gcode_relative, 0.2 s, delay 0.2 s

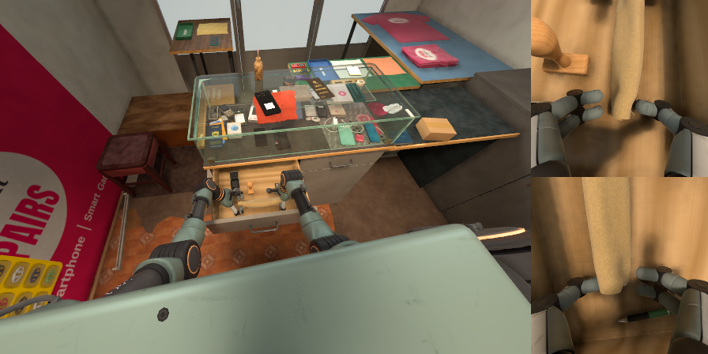R 476 -152 8, 8 13 -99, 100 -6 8, 41, tips 0 -30 129, 12 28 131, -12 28 130. L 486 35 13, -1 -55 -84, -100 3 0, 40, tips 0 29 129, 12 -28 131, -12 -28 130. Base. Camera 121 -13 841, 51 -10 -85, -19 -98 0

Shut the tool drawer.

T1 G91 G1 X0.1 Y-2.2 Z30.3 A0.2 B-0.1 C0.0 S40.7
T2 G91 G1 X0.4 Y2.2 Z31.1 A-1.1 B-0.3 C0.5 S40.5
